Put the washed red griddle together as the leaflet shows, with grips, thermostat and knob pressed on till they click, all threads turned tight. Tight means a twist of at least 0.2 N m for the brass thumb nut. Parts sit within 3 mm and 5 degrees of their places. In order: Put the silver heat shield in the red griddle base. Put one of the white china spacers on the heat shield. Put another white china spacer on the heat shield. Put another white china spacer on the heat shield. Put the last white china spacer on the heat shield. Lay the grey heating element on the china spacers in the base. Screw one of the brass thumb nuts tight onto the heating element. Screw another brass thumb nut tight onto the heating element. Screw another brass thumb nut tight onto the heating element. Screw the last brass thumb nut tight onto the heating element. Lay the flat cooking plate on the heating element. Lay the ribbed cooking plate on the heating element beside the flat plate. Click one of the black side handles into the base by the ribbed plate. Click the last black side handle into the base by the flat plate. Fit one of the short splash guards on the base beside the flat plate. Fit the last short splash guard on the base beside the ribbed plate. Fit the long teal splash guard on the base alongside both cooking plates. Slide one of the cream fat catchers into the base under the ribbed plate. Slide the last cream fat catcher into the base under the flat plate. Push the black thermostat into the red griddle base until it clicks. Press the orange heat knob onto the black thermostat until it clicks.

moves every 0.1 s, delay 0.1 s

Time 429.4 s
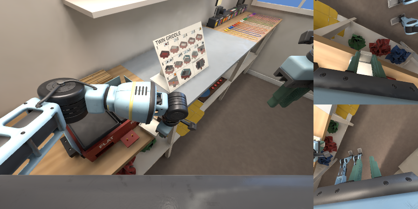C550 R582568306500600500600500499021e637547264 L508633319486599509445500417031e440563306 E500550

hold
hold
hold
hold
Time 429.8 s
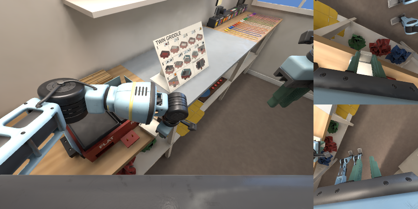C550 R583568306500600500600500499021e637547264 L508633318486599509445500417031e440563306 E500550

L501500499
L502500499
L502498499
L502495500499500500500
L502494500
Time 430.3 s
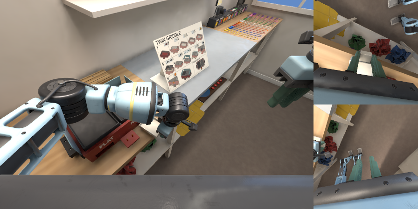C550 R583568306500600500600500499021e637547264 L508633318486599509445500417031e441563306 E500550

L501494501
L501495501
L499497502
L497499503
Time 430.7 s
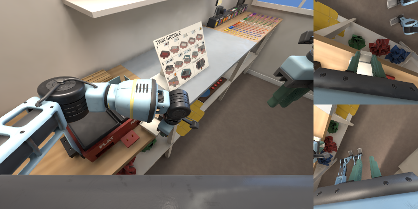C550 R583568306500600500600500499021e637547264 L509630319486599508445499417031e441562306 E500550

L497499505
L497500506
L496500508
L500500500500500500500
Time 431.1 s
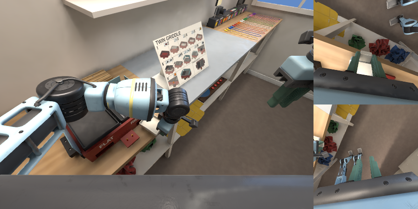C550 R582568306500600500600500499021e637547265 L508630319487599507445499417031e440562306 E500550

hold
hold
hold
hold
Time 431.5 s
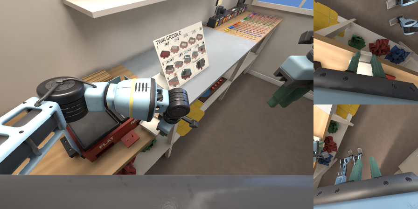C550 R583568306500600500600500499021e637547264 L509630319487599507444499417031e441562306 E500550

hold
L500500500501500500500
L500501499
L500502498501500501500
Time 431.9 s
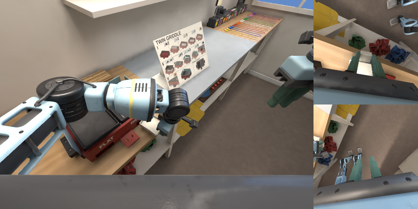C550 R583568306500600500600500499021e637547264 L509630319487599508445500417031e441562306 E500550

L501504499
L501505499
L499505500
L498503502
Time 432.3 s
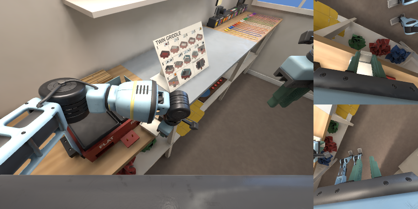C550 R583568306500600500600500499021e637547264 L509632319486599509445500417031e441563306 E500550

L497500504
L497499504
L497500507
L500500500500500500500
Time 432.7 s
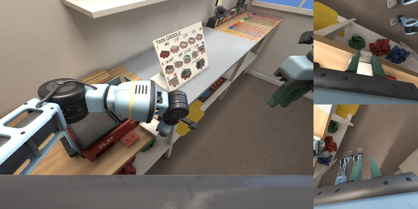C550 R583568306500600500600500499021e637547264 L508632319487599508444499417031e440563306 E500550

hold
hold
hold
hold
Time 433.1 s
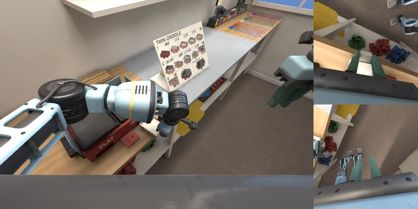C550 R583568306500600500600500499021e637547264 L508632319487599508444499417031e441564306 E500550

hold
hold
L500499499499500498500
L501497496498500496500
L501497494497500495500
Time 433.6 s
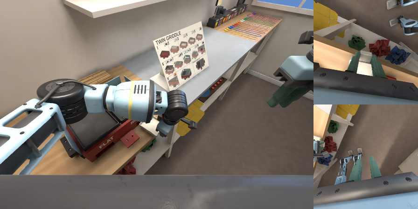C550 R583568306500600500600500499021e637547264 L508632319489599507444500417031e440564306 E500550

L501497495497500495500
L499498499498500497500
L497499502
L496500504
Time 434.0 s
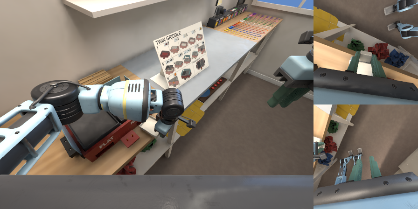C550 R583568306500600500600500499021e637547264 L508631317495600504444500417031e436564305 E500550

L496500504
L497500505
L498500506
L498500505500501500500
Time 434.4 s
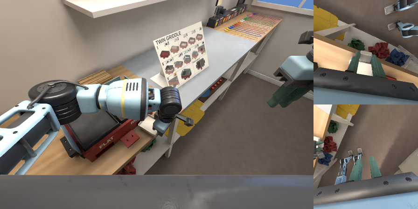C550 R583568306500600500600500499021e637547264 L507631319494600504444500417031e435564305 E500550

L496500503500502500500
L495499502500502500500
L494499501500503500500
L495500500500503500500
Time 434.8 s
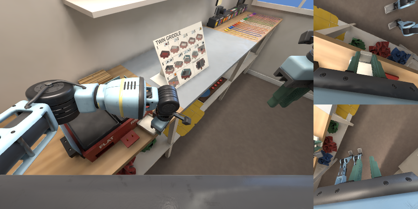C550 R583568306500600500600500499021e637547264 L505631321495600504442500418031e433564305 E500550

hold
hold
hold
L493500501500505500500
L486500502500509500500
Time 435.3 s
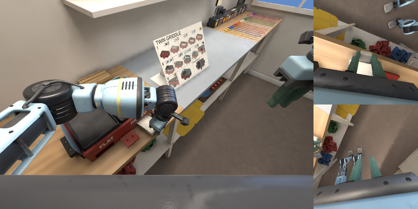C550 R583568306500600500600500499021e637547264 L504631321495600504440500420031e432564305 E500550

L482500505500509500500
L481500509499506501500e485494500
L481500514499503501500e485493499
L482500517500501500500
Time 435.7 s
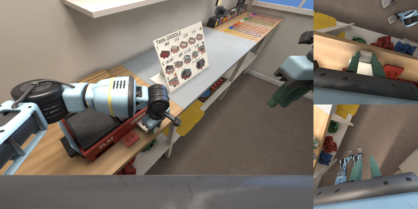C550 R583568306500600500600500499021e637547264 L497631323495600504431500427031e426562305 E500550

L484500516
L487501512
L489500510
L490499510
